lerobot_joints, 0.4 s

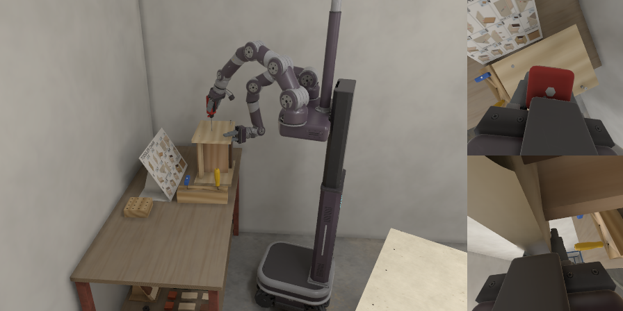R joints -3 81 30 82 -47 -99 80, 472 -6 1046, 65 76 0, 0 0 -100, 22. L joints -26 34 26 72 -7 23 12, 569 -48 1200, 39 -13 -91, -35 -94 -1, 46. Torso joints 961. Base. Camera -223 1785 1908, 30 -84 -45, -94 -34 0
{"right_j1.pos": -3.1, "right_j2.pos": 81.1, "right_j3.pos": 29.8, "right_j4.pos": 82.3, "right_j5.pos": -47.0, "right_j6.pos": -99.1, "right_j7.pos": 80.2, "right_grip.pos": 24, "left_j1.pos": -26.3, "left_j2.pos": 34.5, "left_j3.pos": 25.9, "left_j4.pos": 72.3, "left_j5.pos": -7.4, "left_j6.pos": 23.4, "left_j7.pos": 12.0, "left_grip.pos": 49, "t1.pos": 960.7, "forward.pos": 0.0, "left.pos": 0.0, "turn_left.pos": 0.0}

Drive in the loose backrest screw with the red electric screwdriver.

{"right_j1.pos": -3.0, "right_j2.pos": 80.2, "right_j3.pos": 30.3, "right_j4.pos": 83.4, "right_j5.pos": -47.1, "right_j6.pos": -99.3, "right_j7.pos": 79.0, "right_grip.pos": 0, "left_j1.pos": -26.4, "left_j2.pos": 31.9, "left_j3.pos": 25.3, "left_j4.pos": 73.8, "left_j5.pos": -6.2, "left_j6.pos": 24.9, "left_j7.pos": 8.7, "left_grip.pos": 38, "t1.pos": 961.3, "forward.pos": 0.0, "left.pos": 0.2, "turn_left.pos": 0.0}
